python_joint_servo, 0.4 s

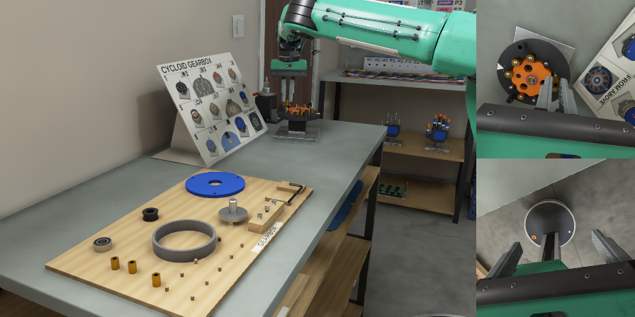R joints 142 42 -100 125 -44 89 -100, 347 -140 377, 0 1 -100, 0 -100 -1, 110. L joints 101 3 -108 61 -72 80 -3, 698 -36 132, 0 0 -100, 84 54 0, 11. Torso joints 618. Base. Camera -23 1126 403, 59 -74 -33, -78 -62 0
right.servo_j([2.485, 0.731, -1.742, 2.185, -0.764, 1.561, -1.748])
right.gripper.move(0.110)
left.servo_j([1.763, 0.052, -1.890, 1.060, -1.253, 1.398, -0.051])
left.gripper.move(0.011)
torso.move(0.618)
base.move(0.000, 0.000, 0.000)

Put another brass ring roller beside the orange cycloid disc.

left.servo_j([1.761, 0.052, -1.891, 1.061, -1.254, 1.396, -0.050])
left.gripper.move(0.000)
